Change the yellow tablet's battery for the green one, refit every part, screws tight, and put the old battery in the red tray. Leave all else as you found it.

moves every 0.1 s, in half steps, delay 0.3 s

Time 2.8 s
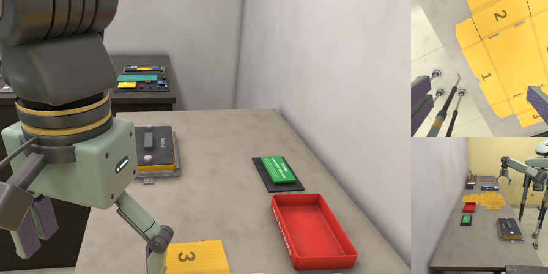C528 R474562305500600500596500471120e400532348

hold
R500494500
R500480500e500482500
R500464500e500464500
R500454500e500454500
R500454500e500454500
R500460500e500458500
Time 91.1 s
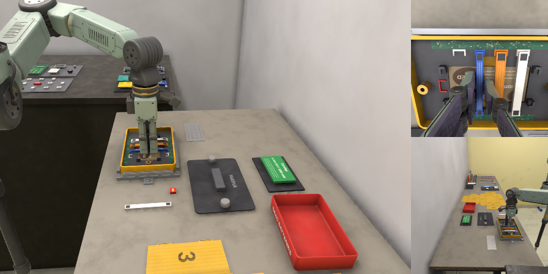C528 R465603433500600500486500599012e389530480

hold
hold
hold
R500508500500500498500
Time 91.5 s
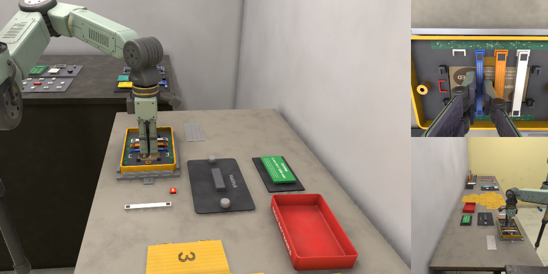C528 R465603433500600500486500599008e389530480

R498506500501500494500
R498506500502500489500
R498504500502500486500
R498506500502500488500
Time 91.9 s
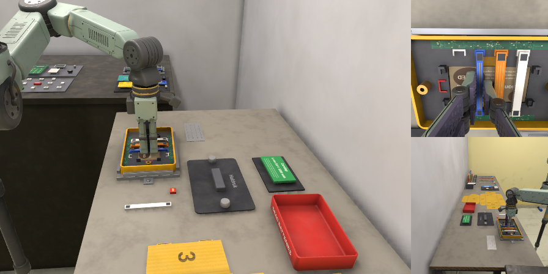C528 R465603433500600500486500599008e388530480

R498508500501500492500
R500506500500500500500
R502502500498500512500
R502498500499500516500
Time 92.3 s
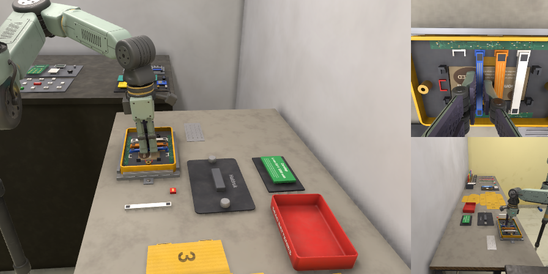C528 R464603433507600501486500599008e384531480

R502494500
R500492500
hold
hold
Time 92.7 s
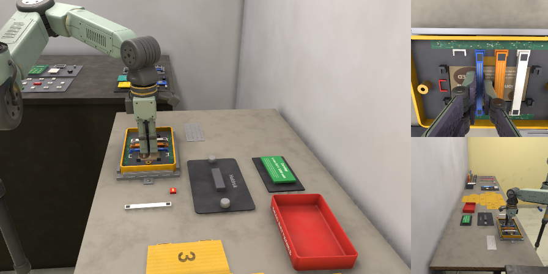C528 R465603433501600500486500599008e388530480

hold
R500486500
R504472501
R525466506e518502501
R552468510e548526510
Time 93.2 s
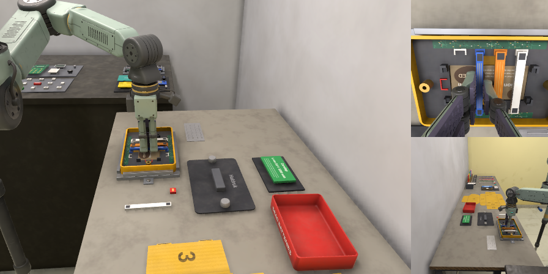C528 R465602433500600500486500599008e388529479

R584482517e576528508
R605498521
R611512522
R611520522
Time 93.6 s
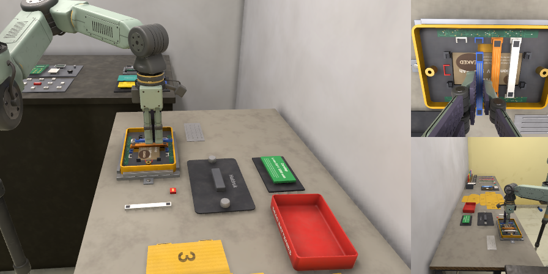C528 R470595434500600500486500599008e392531480

R586534518
R559544513
R530546507
R509542503
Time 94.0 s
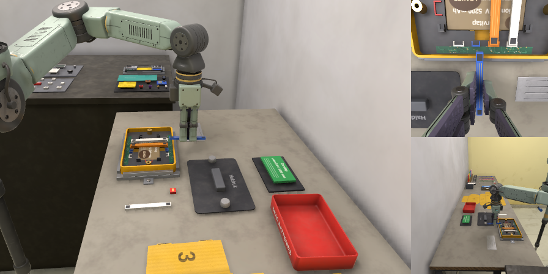C528 R493597438499600500486500599008e412534479

R500530500
R498516500
R500506500
R500502500500500500513
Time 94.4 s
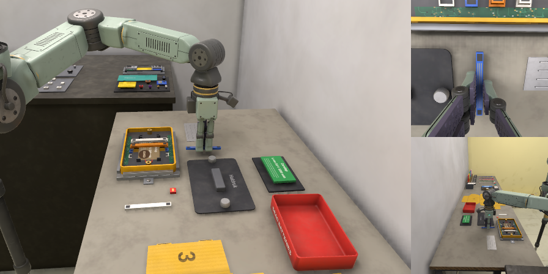C528 R501606440500600500486500599008e419539478

hold
hold
hold
hold
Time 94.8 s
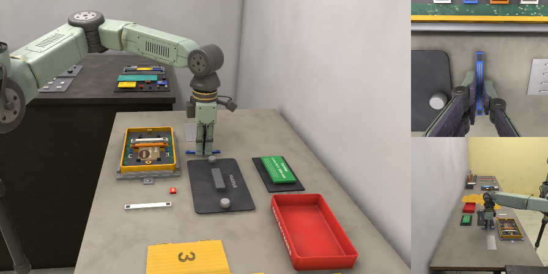C528 R501608440500600500486500599009e419540478

hold
R500486500500500500495
R494470499
R465454500
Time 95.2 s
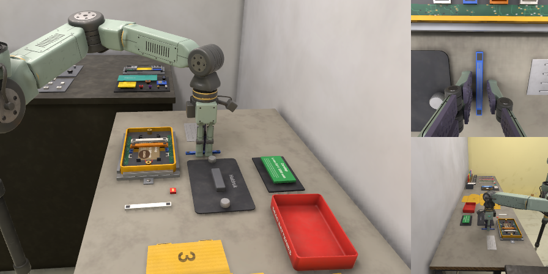C528 R501608440500600500486500599021e419540478

R433450499
R402456498
R386470498e395488513
R380484499
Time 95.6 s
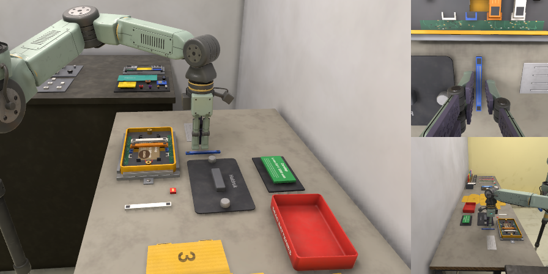C528 R496601440500600500486500599016e416537478

R390498498498500502500
R420514497
R455526499
R484524501
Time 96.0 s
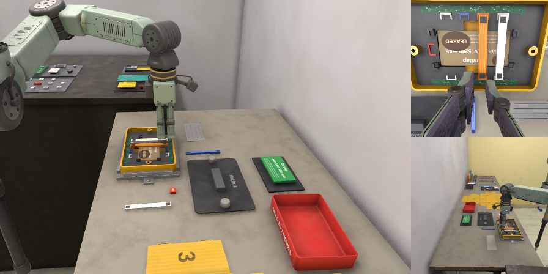C528 R472595440501600501486499599016e394533481

R494516501
hold
hold
hold
